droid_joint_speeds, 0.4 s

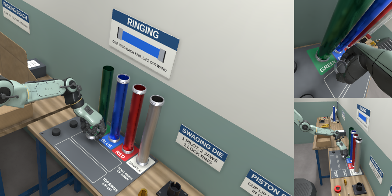R joints -19 28 46 -39 -68 87, 682 82 40, 1 0 -100, 57 -82 0, 50, tips 20 22 148, 31 92 150, 8 91 150, -13 48 74. Torso joints 790. Camera 150 -728 918, 61 57 -55, 76 -63 18

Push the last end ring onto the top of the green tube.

[-0.03, -0.37, 0.90, 0.00, -0.12, -0.23, 0.69, 0.000, 0.000, 0.000, 0.002, 0.003, 0.001, 0.001, 0.003, 0.000, 0.000, 0.005, -0.010, 0.000]
